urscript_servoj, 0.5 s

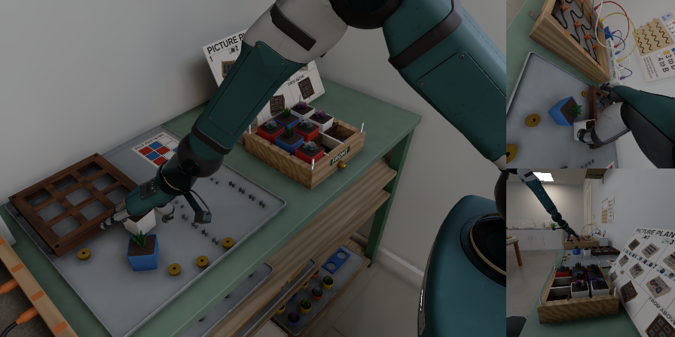R joints -8 41 107 -8 -34, 649 75 130, 18 -31 -93, 83 56 -3, 84, tips 15 29 125, 26 143 97, 4 112 125. Torso joints 701. Base. Camera 220 476 730, 35 -68 -65, -89 -45 -1
servoj([-0.1369, 0.7234, 1.8619, -0.1444, -0.5866])
rq_move(32)
set_thumb([0.015, 0.029, 0.125])
set_index([0.026, 0.143, 0.097])
set_middle([0.004, 0.112, 0.125])
set_torso([0.701])
set_base([0.000, 0.000, 0.0000])

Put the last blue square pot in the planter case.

servoj([-0.1645, 0.8074, 1.8027, -0.1605, -0.5837])
rq_move(33)
set_base([0.000, 0.000, -0.0001])
